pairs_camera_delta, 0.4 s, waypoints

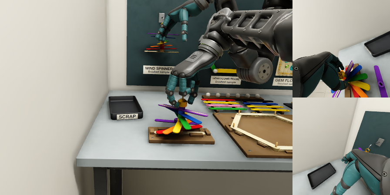R 87 -212 771, -31 95 2, -69 -25 68, 96, tips 15 -12 123, 21 106 124, 4 106 125, -13 107 122. L 100 8 600, -3 95 31, 91 -10 41, 35, tips 15 -22 124, 24 -72 125, 6 -72 125, -10 -41 63. Camera 300, 3 -95 -31

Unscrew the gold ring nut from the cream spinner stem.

R: position x=+0 y=+0 z=+0 | L: position x=+0 y=+1 z=-1 rotation rx=-1.1 ry=+29.7 rz=+9.6 grip=+1 thumb thumb_x=+0 thumb_y=+0 thumb_z=+0 index index_x=+0 index_y=+0 index_z=+0 middle middle_x=+0 middle_y=-1 middle_z=+0 ring ring_x=+0 ring_y=+1 ring_z=+3
